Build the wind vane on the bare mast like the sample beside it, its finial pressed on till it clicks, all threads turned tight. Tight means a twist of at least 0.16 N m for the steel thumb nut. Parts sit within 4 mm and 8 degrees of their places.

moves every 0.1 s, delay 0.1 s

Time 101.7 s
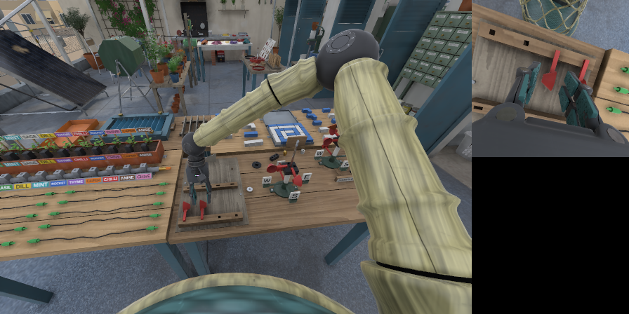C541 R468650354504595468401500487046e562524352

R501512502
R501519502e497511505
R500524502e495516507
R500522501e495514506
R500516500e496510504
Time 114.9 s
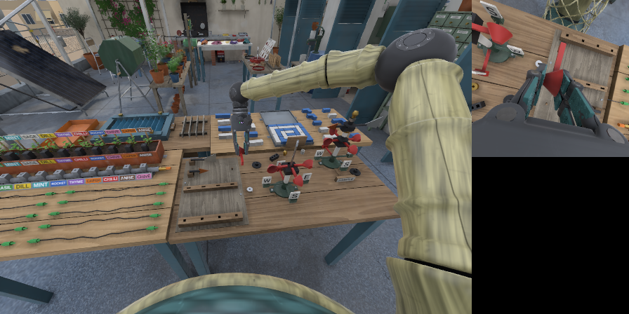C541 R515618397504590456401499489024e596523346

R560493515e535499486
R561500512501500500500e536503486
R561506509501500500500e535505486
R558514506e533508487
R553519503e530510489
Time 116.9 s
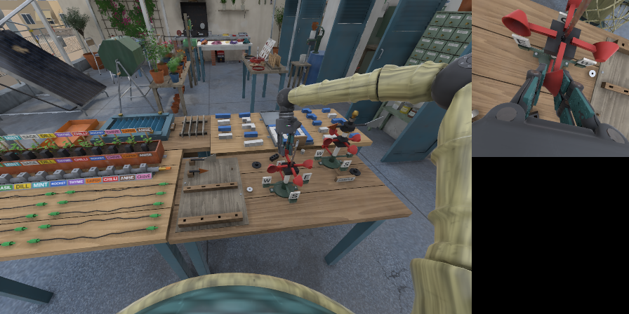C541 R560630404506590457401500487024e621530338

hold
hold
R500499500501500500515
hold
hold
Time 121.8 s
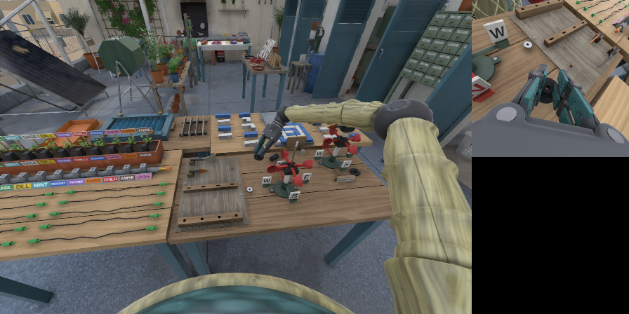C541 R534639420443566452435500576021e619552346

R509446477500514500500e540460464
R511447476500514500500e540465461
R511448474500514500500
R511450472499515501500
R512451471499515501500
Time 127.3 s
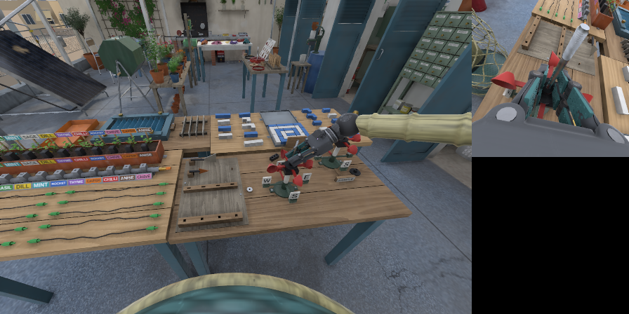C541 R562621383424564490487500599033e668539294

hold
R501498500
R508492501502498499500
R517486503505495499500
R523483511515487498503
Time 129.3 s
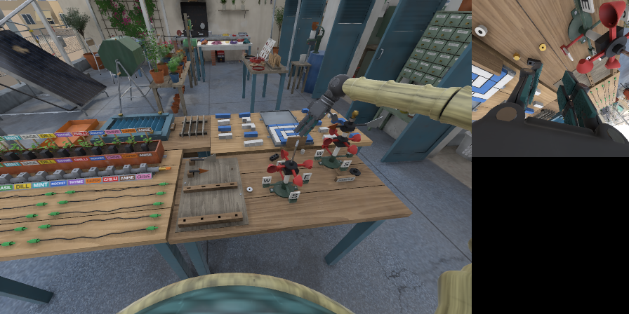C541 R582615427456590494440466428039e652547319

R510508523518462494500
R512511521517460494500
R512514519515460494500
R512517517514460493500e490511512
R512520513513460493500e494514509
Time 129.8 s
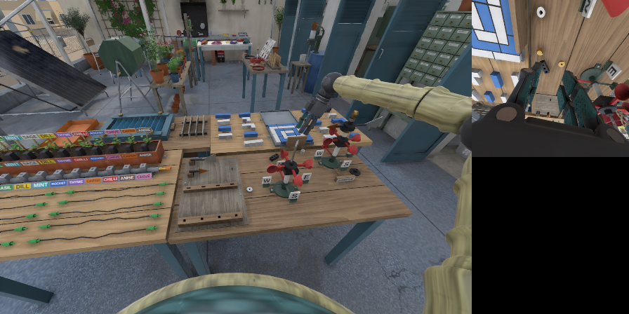C541 R589621440470595495508498400039e645551328

R514523510512459494500
R515526507510458493500
R513528505509458493500
R512530503508458493500e500515503
R513531501507459493500e501516503
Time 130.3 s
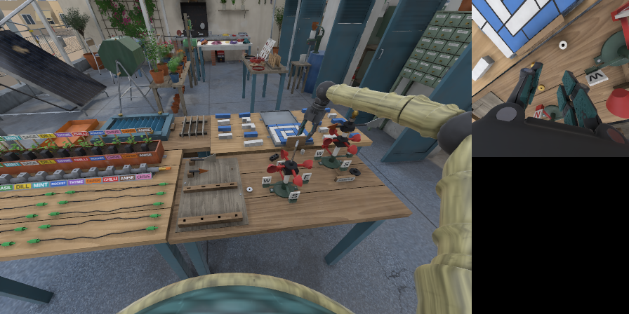C541 R597636445487599498582510444039e642560333

R513534500505460493500e500514502
R511533499504462493500e500512502
R508528498502470494500e500510501
R506519498501480496500e501509500
R503510499501490498500e501505500
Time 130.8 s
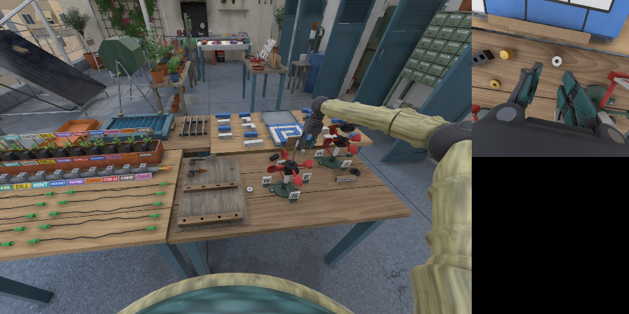C541 R603653445499600499600501508039e642567334

hold
hold
R499498499
R499500500
R500506503
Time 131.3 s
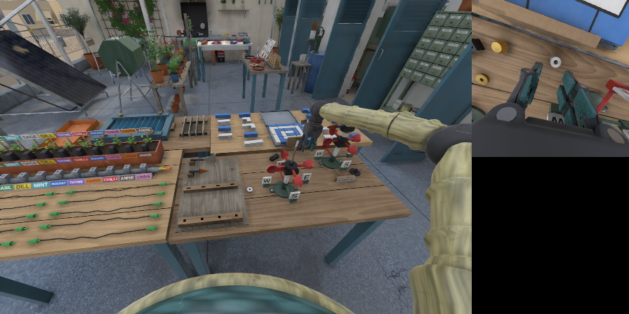C541 R604655445500600500599500513039e642567334

R500512507
R500516511
R500517513
R498514510
R498508507
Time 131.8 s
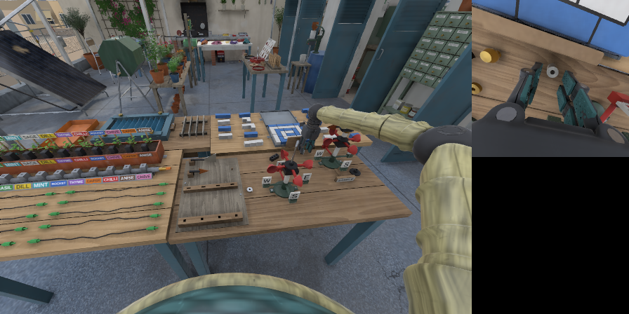C541 R604662450500600500599500513039e636572338

R499503503
hold
hold
R500501499500500500476
hold
hold
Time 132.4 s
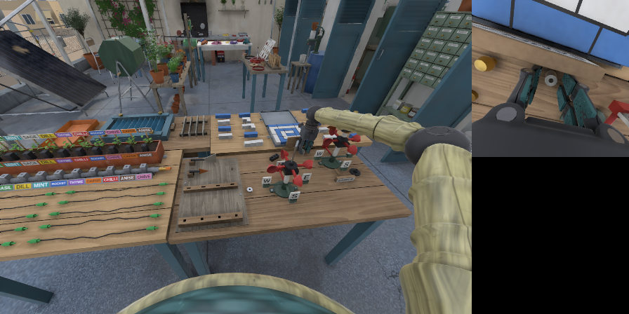C541 R604664452500600500599500513035e636572339

hold
hold
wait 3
R501492492500501500500
R501480483500504500500e517489487
R496463477500514500500e521480481
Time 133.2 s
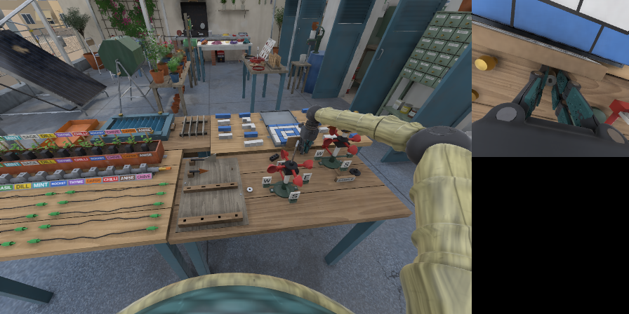C542 R604661449500600500599500512017e639570336

R488452474500525500500e519472481
R477448477499533500500e511470486
R469450481499538500500
R466453483499541500500
R467455481499542501500e498471494
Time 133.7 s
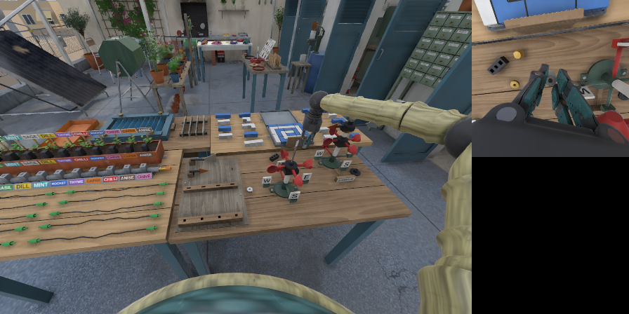C541 R594636437501600501590500457017e644553329

R468457478499542501500e500476493
R471459476499542500500e500474491
R473461474499542500500e500473490
R474462471499542500500e501474488
R476463467499541500500e503475486
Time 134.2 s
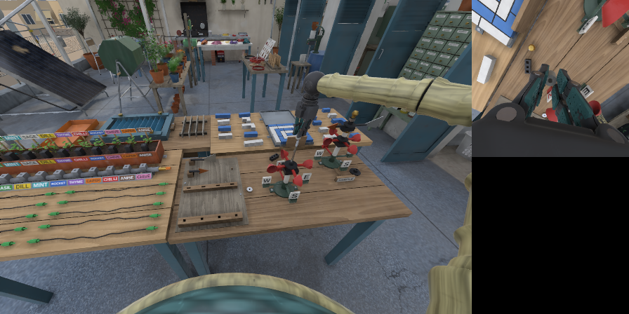C541 R579616426500600501540501408017e645542325

R477463465499541501500
R477463461499542501500
R477464456499542500500e504472479
R479466453499539500500e506476478
R482469451499535500500e507478476
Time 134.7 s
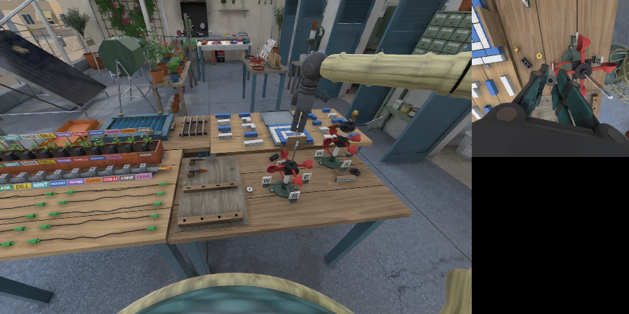C541 R567596406500600501462501407017e647527315

R486477458499527500500e506482479
R491485469499517500500
R495493483498509501500
R498497494
R499499499499501500500
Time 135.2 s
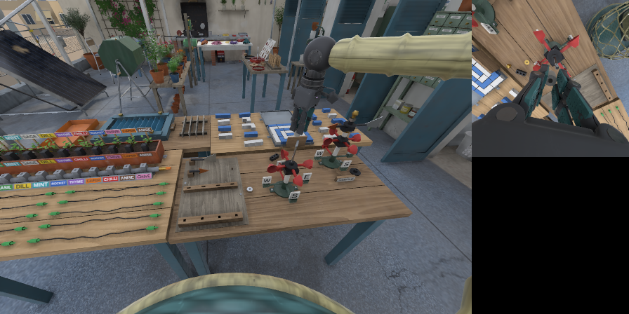C541 R561585387500600501427501432017e650518305

hold
hold
R501501496
R503502491
R503502490
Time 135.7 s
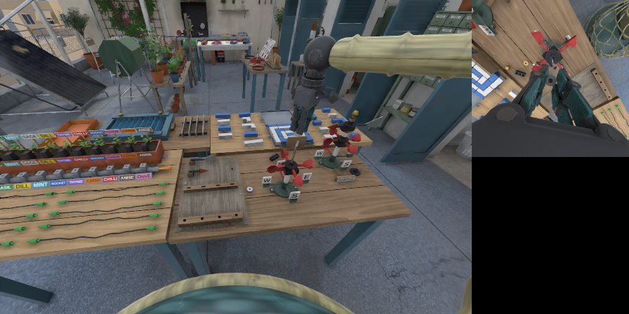C541 R561585386500600500426500432017e651518304

R501502493
R499503497
R499504500
R500504500
R500504500
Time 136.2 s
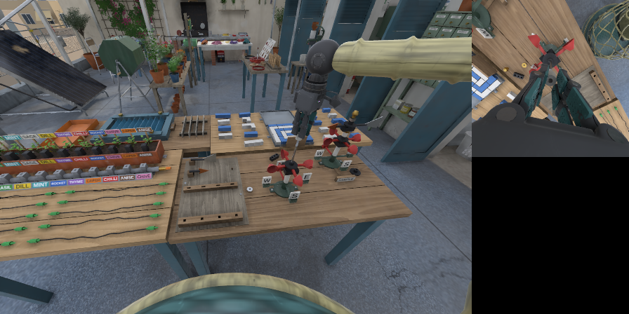C541 R562587383500600500426500432017e652519303

R499505500
R499507500
R499506500
hold
hold
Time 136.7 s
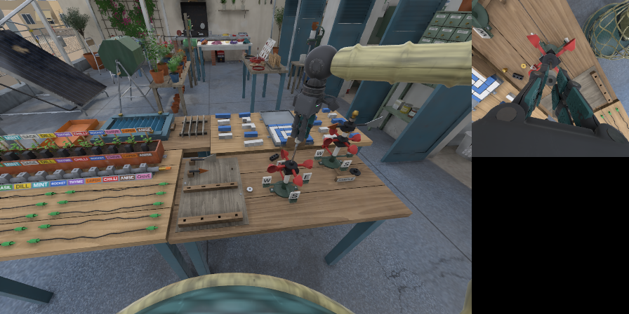C541 R562590383500600500426500432017e652519303

R499501499
R499507499501500498500e501504503
R498513499502500497500
R498513499
R499509499
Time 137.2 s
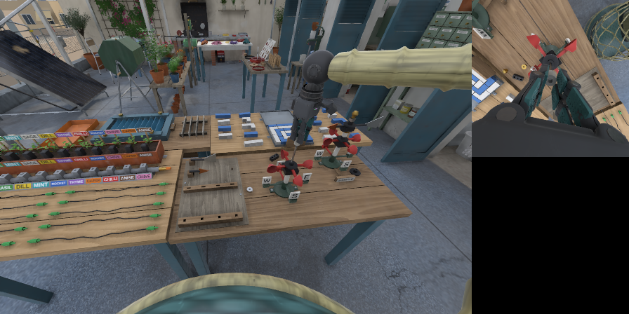C541 R561594382503600501427503432017e652521304

R500506501499500502500
R502504503498500503500
R502502502498500502500
hold
hold
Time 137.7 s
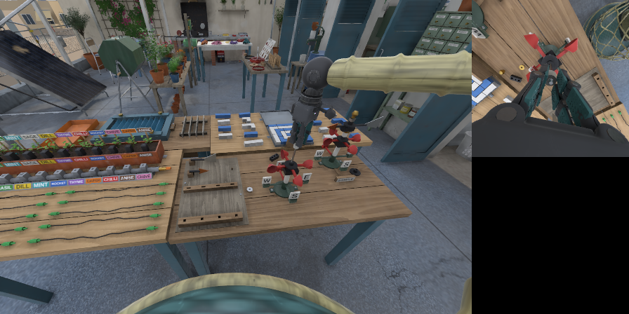C541 R562597383500600499426499432017e653523305

R500509501
R499520500
R499529500501500499500e501510506
R499532500e502513507
R500531500
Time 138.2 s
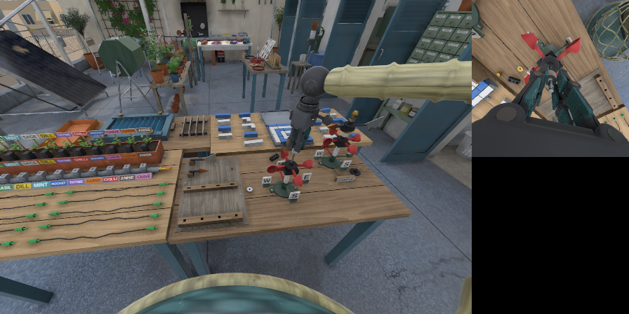C541 R562606383501600500427500432018e653527307

R500524501
R500515500
R500510501
hold
hold
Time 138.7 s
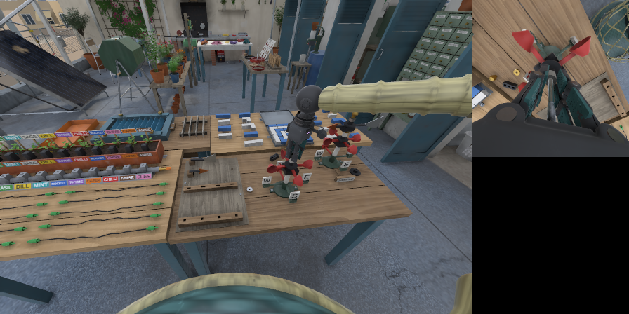C541 R562616383500600500427500432017e653529309

hold
R500501501500500500518
hold
hold
hold
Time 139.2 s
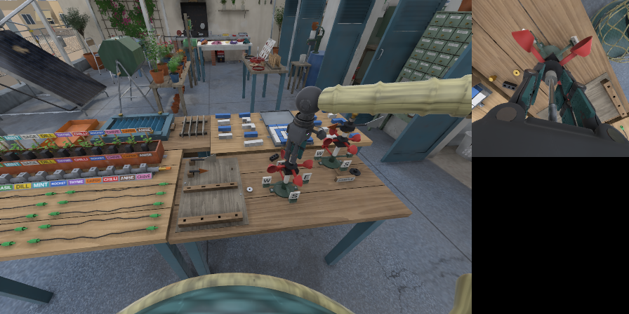C541 R562617383500600500426500432035e653529309

R495497504
R487494513
R477493526500501500500e477495523
R468493538500503500500e466495533
R469501546500506500514e461498537
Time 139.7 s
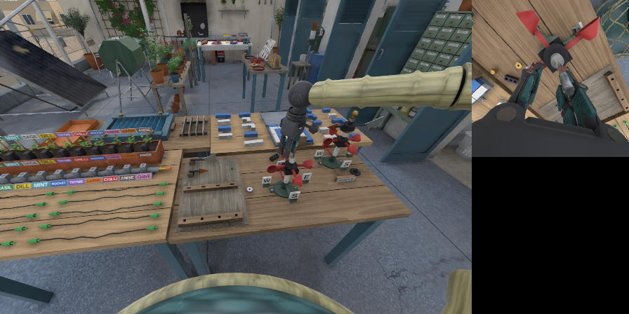C541 R553614394500600499425500434035e643527319

R475514551500510500500e461505537
R486529549501512500500e468514533
R499542543501513500500e478521527
R511550534501514500500e488525520
R521553526502514500500e498527513
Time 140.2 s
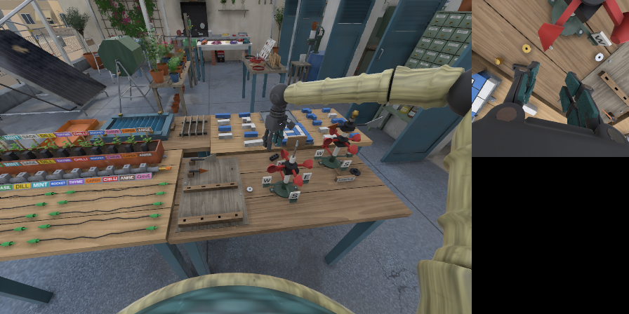C541 R548631418501600499412500452049e627535336

R530551517502513501500
R538547509501511501500
R537538504501509500500e516518495
R528524500501506499500e514512494
R517512499501503500500
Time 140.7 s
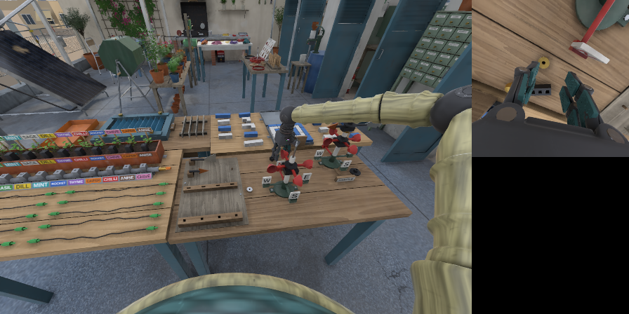C541 R564654423500600500405500469049e632546336

R507504499500501500500
hold
hold
R501508499
R503516498
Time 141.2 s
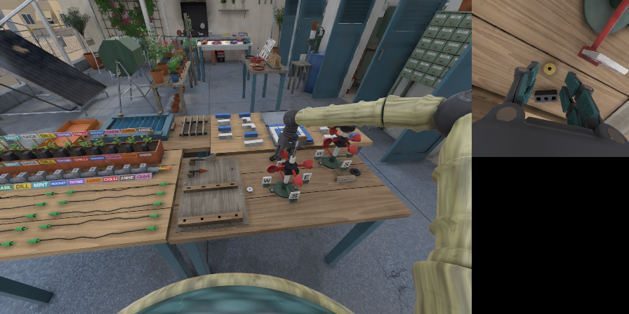C541 R567656423500600500405500470049e634547336

R502522498
R501524499e499512504
R500519499e500512503
R500512500
R500505500
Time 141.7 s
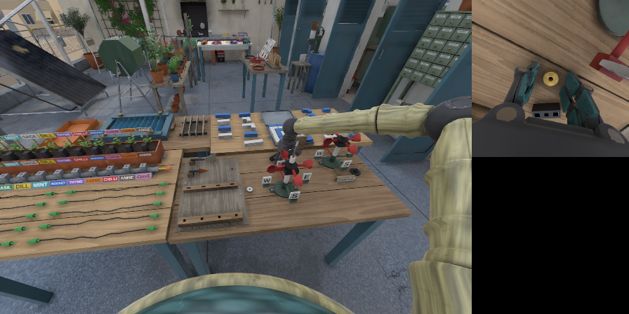C541 R568667423500600500405500470049e633552338

hold
hold
R499499500500500500471
hold
hold
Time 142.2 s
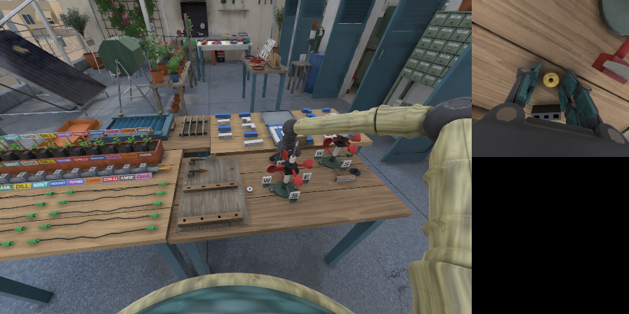C541 R568667423500600500405500470024e633552338

hold
hold
hold
R500487500500502500500
R500473499500506500500
R499456496500514500500e506477489
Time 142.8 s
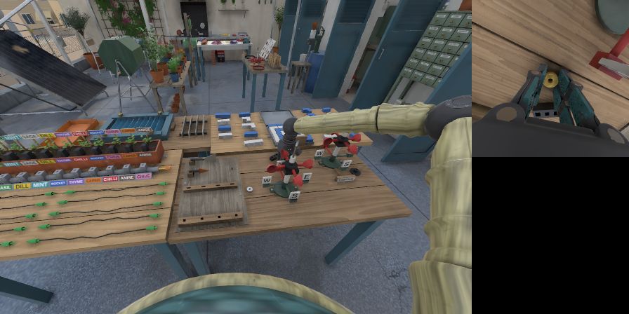C541 R568662423500600500404500474023e633549336

R498446493500523500500e507472486
R498440491500529500500e506465483
R499439489499532499500e504464482
R498438486499534500500e504464480
R498439484499534500500e504464478
